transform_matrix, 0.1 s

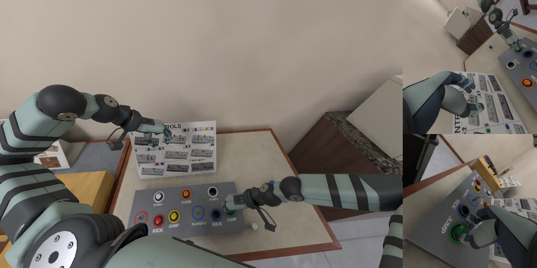R 285 -61 890, 0 0 -100, -22 98 0, 16, tips 12 24 104, 20 53 106, 5 52 105, -8 36 47. L 368 246 1132, 0 0 -100, -64 77 0, 34, tips 13 -16 105, 20 -62 106, 5 -62 106, -8 -34 55. Base. Head 16 49. Camera 128 22 1519, 63 18 -76, 28 -96 0
right matrix: -0.977 -0.215 0.000 0.285 -0.215 0.977 0.002 -0.061 -0.001 0.002 -1.000 0.890; gripper: 0.016; thumb: 0.012 0.024 0.104; index: 0.020 0.053 0.106; middle: 0.005 0.052 0.105; ring: -0.008 0.036 0.047
left matrix: -0.766 -0.642 0.001 0.368 -0.642 0.766 0.002 0.246 -0.002 0.001 -1.000 1.132; gripper: 0.034; thumb: 0.013 -0.016 0.105; index: 0.020 -0.062 0.106; middle: 0.005 -0.062 0.106; ring: -0.008 -0.034 0.055
base: 0.000 0.000 0.000
head: 0.280 0.858

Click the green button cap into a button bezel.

right matrix: -0.977 -0.215 0.002 0.285 -0.215 0.977 0.002 -0.061 -0.002 0.001 -1.000 0.885; gripper: 0.001; thumb: 0.015 0.042 0.098; index: 0.018 0.042 0.102; middle: 0.005 0.045 0.102; ring: -0.008 0.035 0.048
left matrix: -0.766 -0.643 0.001 0.368 -0.643 0.766 0.001 0.246 -0.002 0.000 -1.000 1.132; index: 0.020 -0.063 0.106; middle: 0.005 -0.063 0.106
base: 0.000 0.000 -0.001
head: 0.277 0.858
